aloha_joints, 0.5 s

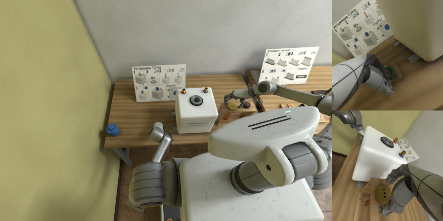R joints 49 73 -71 93 -70 36 134, 572 -279 221, -1 0 -100, 51 86 0, 72, tips 11 6 134, 25 95 135, 6 95 135, -11 44 71. L joints -5 17 -27 107 -4 -61 33, 498 216 19, 0 -4 -100, -100 1 0, 0, tips 18 -41 122, 19 -60 124, 7 -46 80, -11 -43 71. Torso joints 793. Base. Camera 2 185 1088, 54 -1 -84, -6 -100 -2
[-0.086, 0.298, -0.468, 1.859, -0.070, -1.057, 0.569, 0.00, 0.018, -0.041, 0.122, 0.019, -0.060, 0.124, 0.007, -0.046, 0.080, -0.011, -0.043, 0.071, 0.862, 1.269, -1.239, 1.624, -1.215, 0.634, 2.332, 0.70, 0.011, 0.006, 0.134, 0.025, 0.095, 0.135, 0.006, 0.095, 0.135, -0.011, 0.044, 0.071, 0.793, 0.000, 0.000, 0.000]

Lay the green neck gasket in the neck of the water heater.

[-0.086, 0.298, -0.468, 1.857, -0.070, -1.057, 0.569, 0.00, 0.018, -0.048, 0.120, 0.020, -0.055, 0.121, 0.007, -0.047, 0.076, -0.011, -0.043, 0.068, 0.843, 1.253, -1.243, 1.608, -1.220, 0.615, 2.316, 0.44, 0.013, 0.026, 0.133, 0.025, 0.081, 0.135, 0.006, 0.081, 0.134, -0.011, 0.044, 0.070, 0.793, 0.000, 0.000, 0.000]
